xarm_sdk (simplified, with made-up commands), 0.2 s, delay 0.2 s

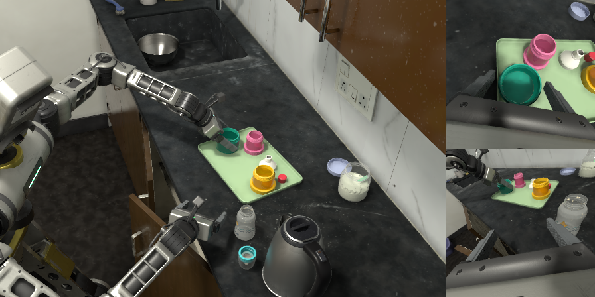R 513 121 79, 23 89 -39, 97 -25 0, 102. L 544 495 40, 63 23 -74, 34 -94 0, 100. Base. Camera 638 -936 1207, -6 76 -65, 99 11 4
right.set_servo_cartesian([512.8, 120.7, 78.9, -179.6, -67.0, 74.9])
right.set_gripper_position(788)
left.set_servo_cartesian([543.9, 495.4, 40.4, -179.9, -42.2, 20.0])
left.set_gripper_position(773)
base.move(0.0, 0.0, 0.0)

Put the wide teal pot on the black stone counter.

right.set_servo_cartesian([512.8, 120.6, 78.6, -179.5, -67.0, 74.8])
left.set_servo_cartesian([544.4, 495.4, 32.4, -180.0, -42.3, 20.1])
base.move(-0.1, 0.0, 0.0)
